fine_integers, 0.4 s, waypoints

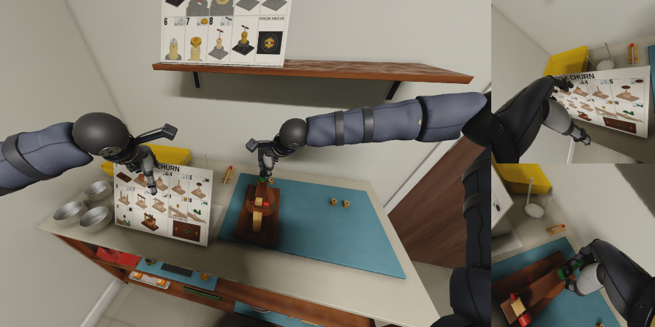R 555 -146 259, -4 2 -100, 99 16 -4, 16, tips 15 25 124, 16 69 126, 6 43 74, -10 40 66, -21 39 60. L 521 200 316, 0 0 -100, -96 -26 0, 96, tips 15 13 123, 24 -106 124, 6 -106 125, -10 -40 66, -21 -39 59. Base. Camera 135 -13 647, 77 -12 -63, -15 -99 0
55457,-14620,25884,-20085,-23549,145,1570,1482,2518,12416,1556,6887,12551,626,4288,7369,-994,4034,6585,-2142,3914,5972,52102,20039,31601,24949,-19025,30,9600,1481,1268,12284,2388,-10609,12397,646,-10623,12534,-993,-4023,6603,-2141,-3868,5939,0,0,0

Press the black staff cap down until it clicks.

55262,-14688,28153,-20618,-24183,-1064,1620,1499,2513,12419,1547,6773,12550,572,4303,7356,-999,4031,6592,-2117,3918,5985,52095,20041,31607,24950,-19026,32,9600,1487,1265,12283,2377,-10544,12386,640,-10641,12532,-978,-4038,6652,-2117,-3859,5932,-5,0,-1
